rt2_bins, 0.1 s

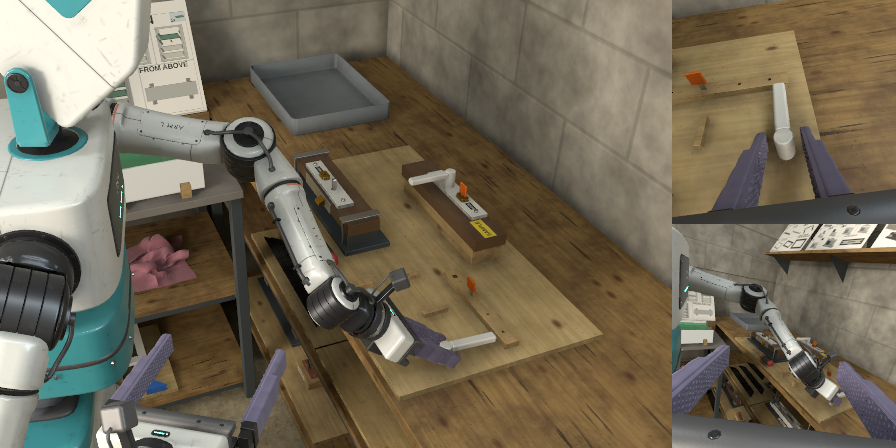R 266 -304 311, 42 90 -7, 91 -42 5, 128. L 632 -65 38, 76 16 -63, 20 -98 0, 40. Base. Camera 268 -974 933, 16 82 -56, 98 -19 0

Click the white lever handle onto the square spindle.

0 128 128 128 128 128 128 0 128 128 128 128 128 127 255 128 128 128
